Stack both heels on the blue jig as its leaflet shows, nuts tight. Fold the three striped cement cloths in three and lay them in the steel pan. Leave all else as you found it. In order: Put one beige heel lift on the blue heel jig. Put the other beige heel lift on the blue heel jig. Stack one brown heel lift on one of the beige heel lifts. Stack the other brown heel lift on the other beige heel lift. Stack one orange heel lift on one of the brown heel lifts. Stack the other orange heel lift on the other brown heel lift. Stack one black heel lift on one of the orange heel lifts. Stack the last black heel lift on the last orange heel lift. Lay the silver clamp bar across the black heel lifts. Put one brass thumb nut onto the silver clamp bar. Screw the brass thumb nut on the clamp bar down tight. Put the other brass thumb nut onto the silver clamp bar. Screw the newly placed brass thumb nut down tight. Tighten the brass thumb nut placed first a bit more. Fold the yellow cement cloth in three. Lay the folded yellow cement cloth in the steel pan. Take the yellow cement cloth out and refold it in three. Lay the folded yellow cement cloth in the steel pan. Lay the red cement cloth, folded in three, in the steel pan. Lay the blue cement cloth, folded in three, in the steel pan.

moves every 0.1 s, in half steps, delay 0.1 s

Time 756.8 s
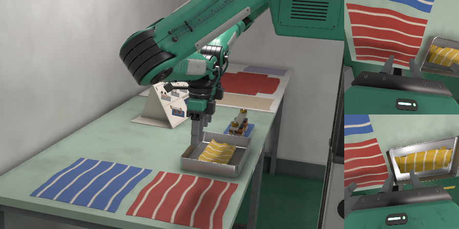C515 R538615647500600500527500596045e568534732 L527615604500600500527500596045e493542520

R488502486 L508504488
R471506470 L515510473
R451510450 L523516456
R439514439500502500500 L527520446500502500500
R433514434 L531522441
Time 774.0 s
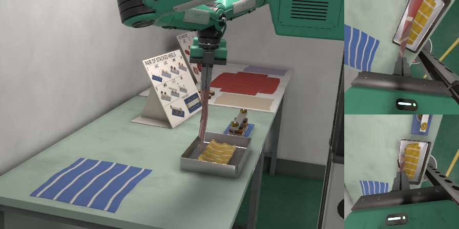C515 R540585691500600500600500495002e607503751 L533585645500600500600500495003e484517567

R528502540501520501500 L491502541500520500500
R522502532501518501500 L492502534501518501500
R515500522500514500500 L495502523501512501500
R509500511 L499500510501506501500
hold
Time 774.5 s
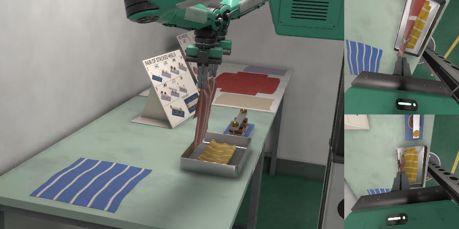C515 R545586699500600500598500482002e613496752 L531586653500600500598500482003e486516573

hold
hold
hold
hold
R501498496 L503498494
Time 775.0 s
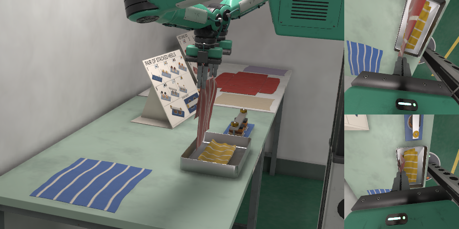C515 R545586699500600500598500482002e614496752 L531586653499600500598501482003e487515573

hold
hold
hold
hold
R503498497
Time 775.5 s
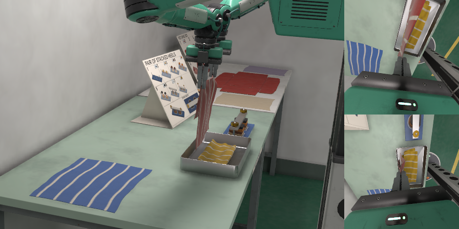C515 R545586699500600500598500482002e614496752 L531586653499600500598501482003e486515573

hold
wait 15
R503504497 L501506496
R503512497 L500512494
R503518497 L498518493
R503520497 L498522493
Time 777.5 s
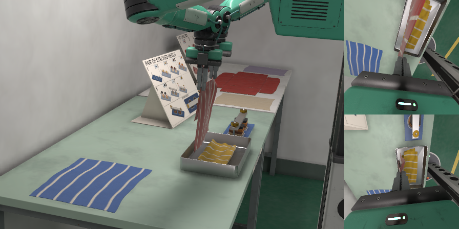C515 R545588699500600500598500482002e613497752 L531588652499600500598501482003e487516573

R503522497 L498522493
R506524497 L500522492
R513526495 L507524490e508522497
R518528495 L515528490
R527528492 L525530488
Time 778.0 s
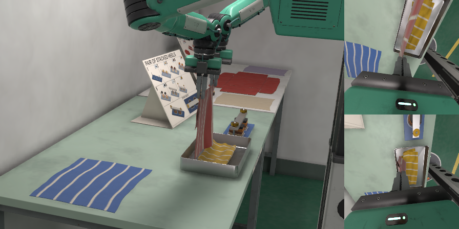C515 R547595698500600499598500482002e612500752 L532595651500600500598500482003e488520571

R532530492 L531532488
R534532491 L534532485
R534534491 L532532486
R534534491 L534532485
R535532492 L534532485
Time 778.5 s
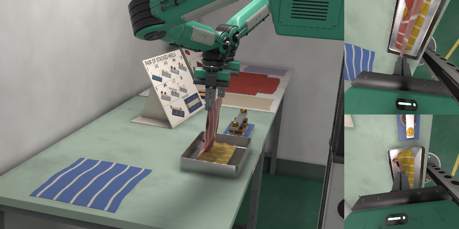C515 R555605695500600499598500482002e614502751 L540604648499600501598501482003e492527572

R537532491 L535532486
R534530491503500500500 L534532488
R535530492 L532532486
R534530491 L532532486
R534530491 L532530486
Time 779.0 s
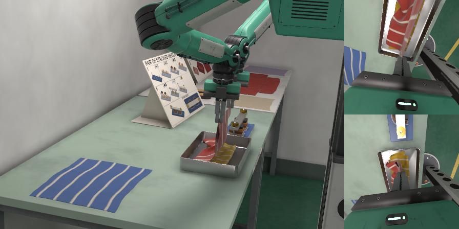C515 R563613693500600499598500482002e615504750 L548613646500600501598501482003e495531574

R532530492 L534528485
R534530493 L534530485e520526502
R534530493 L532530486e521526501
R529526492 L528526488e518522504
R522520494 L522520488
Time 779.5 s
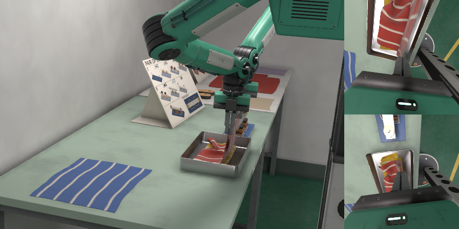C515 R572622690500600499598500482002e617509749 L557621644500600501598500482003e501539574

R516510498
L504502496
hold
R501498501
hold
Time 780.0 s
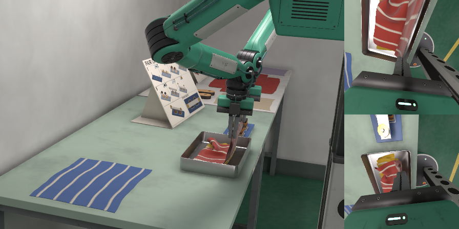C515 R574623690500600499598500482002e617509749 L558623643500600501598500482003e502540575

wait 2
R492486503 L491486497
R482472508 L480472501
R472460509 L469462504
R466454509 L465456505
R465450511 L463452507
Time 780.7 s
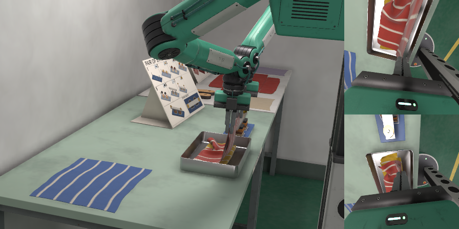C515 R569618691500600499598500482002e616506750 L554617644500600501598500482003e498535574

R466450512 L465450508
R466452512 L465452508
R466454509 L466454507e483476495
R466454509 L468456505
R468456508 L466460504
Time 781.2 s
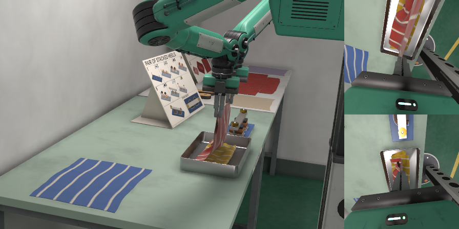C515 R559606694500600500598500482002e616501751 L544605647500600501598500482003e492528573

R469458509 L466460507
R469460509 L469460507
R468458511 L469460507
R469458509 L469460507
R473464508 L470464505
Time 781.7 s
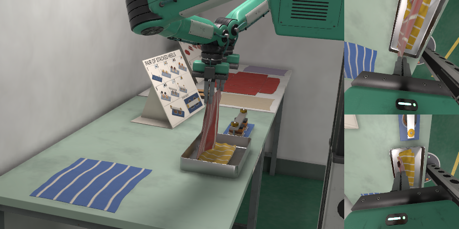C515 R551596697500600500598500482002e614499751 L535595650500600501598501482003e488520572

R479472505500500500500 L476472502
R487482502 L487484499
hold
hold
hold
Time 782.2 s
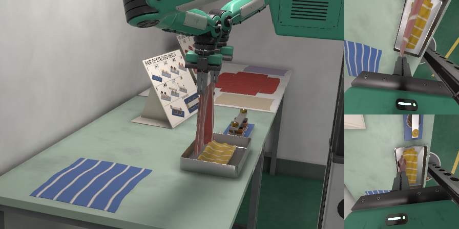C515 R547591698500600499598500482002e614498752 L531591651500600500598501482003e487518571

hold
hold
hold
hold
hold
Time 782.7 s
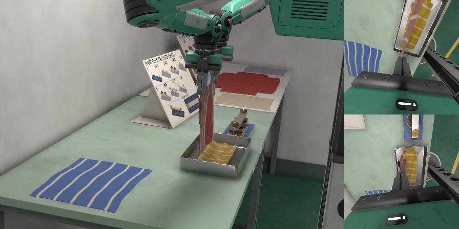C515 R547591698500600499598500482002e614498752 L531591651499600500598501482003e487518571

hold
hold
hold
hold
hold
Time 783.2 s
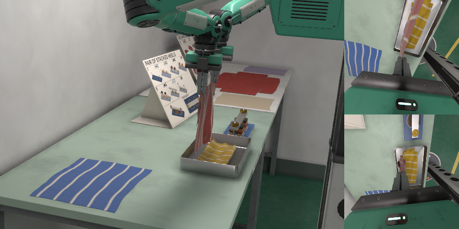C515 R547591698500600499598500482002e614498752 L531591651499600500598501482003e487518571

hold
hold
hold
hold
hold
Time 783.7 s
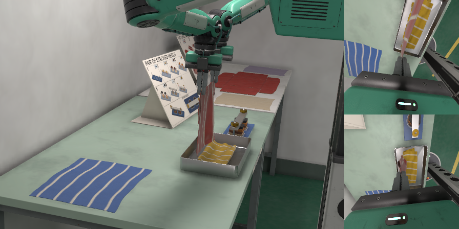C515 R547591698500600499598500482002e614498752 L531591651499600500598501482003e487518571

hold
hold
hold
hold
hold
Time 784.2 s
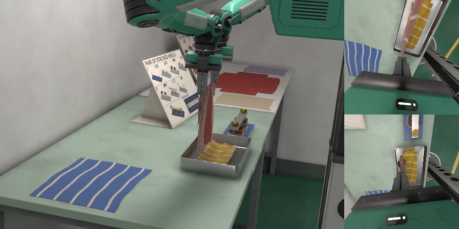C515 R547591698500600499598500482002e614498752 L531591651499600500598501482003e487518571

hold
hold
hold
hold
hold
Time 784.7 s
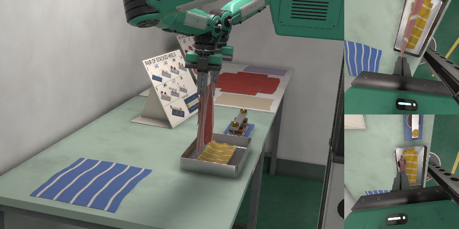C515 R547591698500600499598500482002e614498752 L531591651499600500598501482003e487518571

hold
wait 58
R503498500504500498500e490498502 L501498496497500500500
R503498500507500498500e490502502
R501496501511500497500 L501498496497500500500
R504498501513500495500 L501498496496500502500
